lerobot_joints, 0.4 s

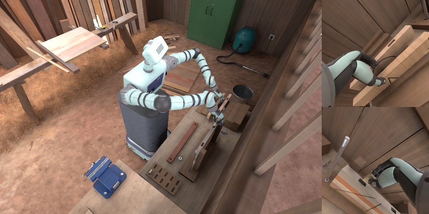R joints 122 34 -102 79 103 -72 95, 611 6 342, 0 0 -100, 100 1 0, 6, tips 12 30 104, 18 48 105, 4 48 106. L joints 27 84 -40 112 49 -46 71, 499 386 125, 12 0 -99, -99 0 -12, 40, tips 13 -13 105, 18 -66 105, 3 -66 105. Torso joints 216. Base. Camera 710 -736 1286, -38 51 -77, 80 60 0
{"right_j1.pos": 122.5, "right_j2.pos": 34.2, "right_j3.pos": -101.6, "right_j4.pos": 79.0, "right_j5.pos": 103.5, "right_j6.pos": -71.6, "right_j7.pos": 95.4, "right_grip.pos": 7, "right_thumb_x.pos": 12.3, "right_thumb_y.pos": 29.8, "right_thumb_z.pos": 104.3, "right_index_x.pos": 17.6, "right_index_y.pos": 48.3, "right_index_z.pos": 105.0, "right_middle_x.pos": 4.2, "right_middle_y.pos": 48.5, "right_middle_z.pos": 106.3, "left_j1.pos": 27.1, "left_j2.pos": 83.7, "left_j3.pos": -39.8, "left_j4.pos": 112.0, "left_j5.pos": 48.7, "left_j6.pos": -46.1, "left_j7.pos": 70.7, "left_grip.pos": 50, "left_thumb_x.pos": 12.7, "left_thumb_y.pos": -13.1, "left_thumb_z.pos": 104.8, "left_index_x.pos": 17.6, "left_index_y.pos": -66.0, "left_index_z.pos": 105.5, "left_middle_x.pos": 3.5, "left_middle_y.pos": -66.0, "left_middle_z.pos": 105.4, "t1.pos": 216.1, "forward.pos": 0.0, "left.pos": 0.0, "turn_left.pos": 0.0}

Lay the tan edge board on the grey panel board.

{"right_j1.pos": 122.9, "right_j2.pos": 33.5, "right_j3.pos": -102.6, "right_j4.pos": 80.0, "right_j5.pos": 101.7, "right_j6.pos": -71.8, "right_j7.pos": 97.9, "right_grip.pos": 0, "right_thumb_x.pos": 12.2, "right_thumb_y.pos": 37.0, "right_thumb_z.pos": 102.0, "right_index_x.pos": 17.4, "right_index_y.pos": 44.3, "right_index_z.pos": 103.6, "right_middle_x.pos": 4.3, "right_middle_y.pos": 44.7, "right_middle_z.pos": 104.8, "left_j1.pos": 26.6, "left_j2.pos": 82.7, "left_j3.pos": -39.9, "left_j4.pos": 111.4, "left_j5.pos": 47.6, "left_j6.pos": -45.8, "left_j7.pos": 70.7, "left_grip.pos": 50, "left_thumb_x.pos": 12.6, "left_thumb_y.pos": -13.1, "left_thumb_z.pos": 104.7, "left_index_x.pos": 17.6, "left_index_y.pos": -65.8, "left_index_z.pos": 105.4, "left_middle_x.pos": 3.3, "left_middle_y.pos": -66.3, "left_middle_z.pos": 105.3, "t1.pos": 216.1, "forward.pos": 0.0, "left.pos": 0.0, "turn_left.pos": 0.0}
